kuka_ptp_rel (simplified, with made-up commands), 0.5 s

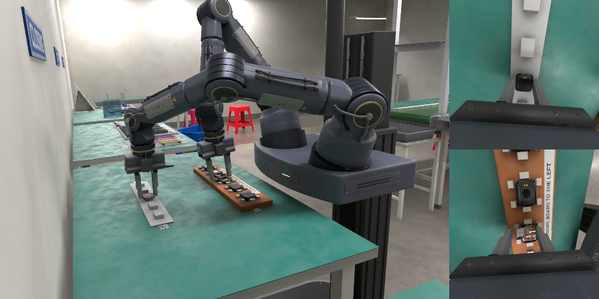R joints -19 39 -6 129 -31 28 134, 308 -129 41, -12 0 -99, -99 0 12, 48. L joints -17 82 32 54 -54 70 -34, 547 -119 28, 0 0 -100, -100 -1 0, 33. Torso joints 528. Base. Camera 693 865 388, -36 -90 -24, -92 38 -4

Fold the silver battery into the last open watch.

R: PTP_REL {A1 -2.52, A2 -3.90, A3 -1.20, A4 4.17, A5 -0.87, A6 -1.89, A7 1.91}
L: GRIP(28.7)
